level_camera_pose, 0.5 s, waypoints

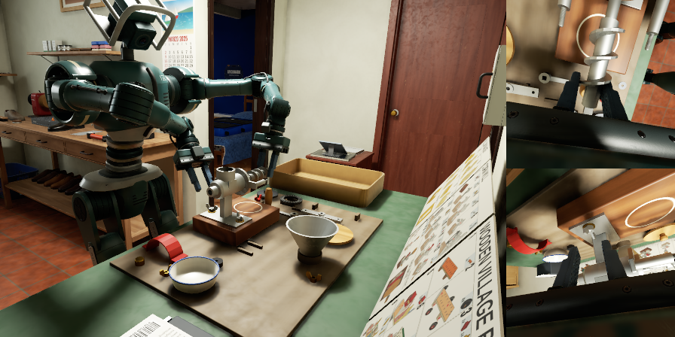R -136 322 952, 41 73 -54, 80 0 61, 33. L 46 300 1034, -18 95 -26, -82 0 57, 31. Base. Camera 450, 1 27 96, 100 -3 0
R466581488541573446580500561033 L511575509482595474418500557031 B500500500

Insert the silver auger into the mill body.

R466580488542573446579500561033 L507575503481595474418500557000
